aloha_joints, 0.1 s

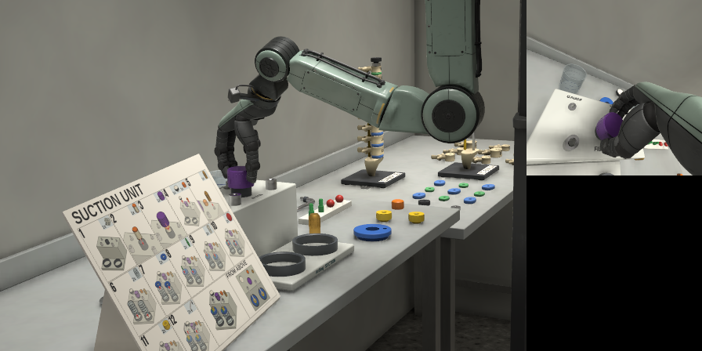R joints 0 -9 122 -20 -82 31, 490 -55 191, -2 0 -100, 83 -56 -2, 54, tips 20 19 149, 31 93 150, 8 93 150, -14 51 68. Torso joints 818. Base. Camera -186 1564 568, 35 -91 -22, -93 -35 -4
[0.007, -0.159, 2.127, -0.343, -1.437, 0.540, 0.47, 0.020, 0.019, 0.149, 0.031, 0.093, 0.150, 0.008, 0.093, 0.150, -0.014, 0.051, 0.068, 0.818, 0.000, 0.000, 0.000]

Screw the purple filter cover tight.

[0.114, -0.184, 2.149, -0.140, -1.343, 0.219, 0.45, 0.020, 0.021, 0.149, 0.031, 0.091, 0.150, 0.008, 0.092, 0.150, -0.014, 0.050, 0.074, 0.818, 0.000, 0.000, 0.000]
